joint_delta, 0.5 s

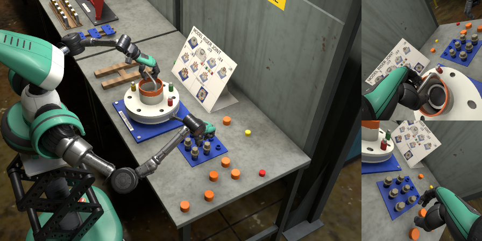R joints 56 51 -22 83 71 -82 -20, 589 -356 995, -1 -1 -100, 86 51 -1, 32, tips 15 23 125, 24 70 125, 7 70 125, -10 41 66, -22 40 59. L joints 91 40 -69 103 66 -79 39, 549 71 1058, 0 0 -100, -93 37 0, 24, tips 16 -28 124, 17 -70 125, 4 -64 125, -12 -63 121, -27 -68 109. Torso joints 248. Base. Camera -23 -1310 2220, 34 63 -70, 88 -48 -1

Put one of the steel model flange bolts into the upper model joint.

R501500500500500499501499t500500500i500500500m500500500r500500500l500500500 L548486510475538469488517t499509500i505494501m500489500r500487501l500489500 B500500500
